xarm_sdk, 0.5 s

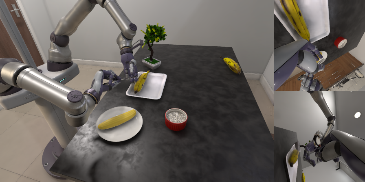R 589 130 140, 22 92 -34, -69 39 61, 0, tips 17 45 136, 23 56 138, 6 54 137, -11 28 71. L 631 196 141, 65 -75 7, -13 -3 99, 22, tips 16 -33 137, 24 -71 138, 6 -71 137, -11 -30 88. Camera 1052 -283 523, -52 61 -59, 79 61 -6
right.set_servo_cartesian([589.5, 130.1, 140.3, 119.0, 45.8, -171.8])
right.set_gripper_position(0)
right.move_thumb(17.2, 44.9, 136.1)
right.move_index(22.8, 55.6, 137.7)
right.move_middle(5.5, 53.8, 137.1)
right.move_ring(-11.0, 27.6, 70.6)
left.set_servo_cartesian([630.6, 195.6, 141.4, 86.2, -6.8, 41.3])
left.set_gripper_position(174)
left.move_thumb(16.4, -33.3, 136.7)
left.move_index(24.3, -71.4, 137.8)
left.move_middle(5.5, -71.4, 137.5)
left.move_ring(-10.9, -30.4, 87.9)

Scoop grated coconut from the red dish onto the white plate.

right.set_servo_cartesian([589.5, 130.3, 140.3, 119.0, 45.8, -171.8])
right.move_thumb(14.8, 65.2, 127.6)
right.move_index(21.8, 42.7, 131.8)
right.move_middle(5.5, 47.1, 133.6)
right.move_ring(-10.9, 27.3, 70.8)
left.set_servo_cartesian([632.2, 193.7, 140.7, 86.2, -6.8, 41.4])
left.set_gripper_position(125)
left.move_thumb(16.2, -36.5, 136.8)
left.move_index(24.3, -66.8, 138.0)
left.move_middle(5.5, -66.9, 137.6)
left.move_ring(-10.9, -30.2, 88.5)
